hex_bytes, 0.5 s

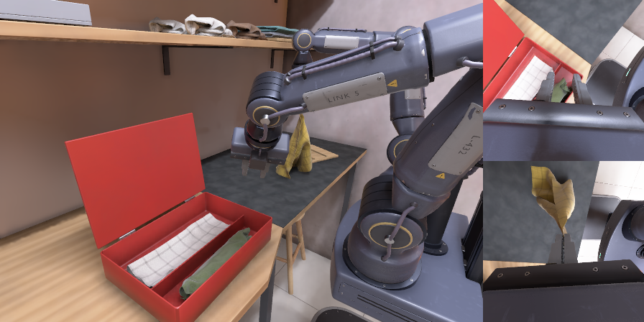R 211 190 958, 7 100 0, 90 -6 -44, 2. L 36 256 572, -5 82 57, 99 10 -5, 30. Base. Camera 471, 1 38 93, 100 -2 0

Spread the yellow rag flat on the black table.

5128465C284C71D70BFFF9589B88598379466FAB9E800800800
